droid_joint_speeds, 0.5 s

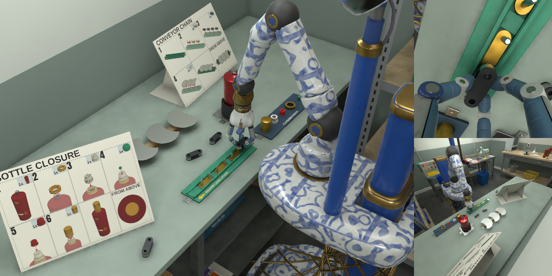R joints 8 29 -2 133 2 19 -9, 384 -55 43, -1 0 -100, 100 -6 -1, 20, tips 0 -20 147, 14 9 145, -14 10 145. Torso joints 535. Base. Camera -360 1182 1253, 45 -62 -64, -81 -59 0

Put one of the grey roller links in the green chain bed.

[0.00, 0.06, 0.01, 0.00, 0.00, -0.06, 0.00, 0.96, 0.000, 0.000, 0.000, 0.004, 0.000, 0.001, 0.000, -0.002, 0.000, 0.000, 0.000, 0.000, 0.000]
